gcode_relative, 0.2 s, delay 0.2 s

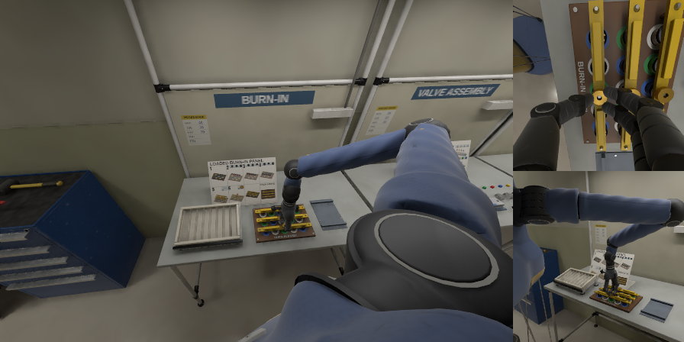R 454 -493 77, 0 0 -100, 81 -58 0, 14, tips 0 -19 176, 15 17 177, -15 17 177. Base. Camera 123 -61 887, 62 -45 -64, -59 -81 0

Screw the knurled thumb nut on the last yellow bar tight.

G91 G1 X0.1 Y0.3 Z2.9 A0.0 B0.0 C0.0 S9.3
M100 (thumb) 0.0 -1.4 1.3
